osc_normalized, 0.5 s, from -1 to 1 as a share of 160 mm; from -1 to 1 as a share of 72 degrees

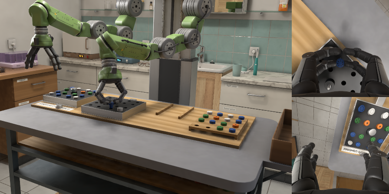R 581 -366 171, 0 0 -100, -26 97 0, 126, tips 18 -74 147, 18 74 147, -18 74 147, -18 -74 147. L 644 64 66, 26 27 -93, 72 -70 0, 5, tips 18 13 128, 18 -7 127, -18 -16 130, -18 16 130. Base. Camera 1613 719 390, -86 -45 -24, -47 88 3

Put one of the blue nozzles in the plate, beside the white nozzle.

[0.000, 0.000, 0.000, 0.000, 0.000, 0.000, -1.00, 0.000, 0.000, 0.000, 0.000, 0.000, 0.000, 0.000, 0.000, 0.000, 0.000, 0.000, 0.000, -0.002, 0.000, -0.030, 0.000, 0.000, 0.000, 0.65, 0.000, 0.044, 0.016, 0.000, -0.084, 0.019, 0.000, -0.076, 0.019, 0.000, 0.074, 0.021, 0.000, 0.000, 0.000]
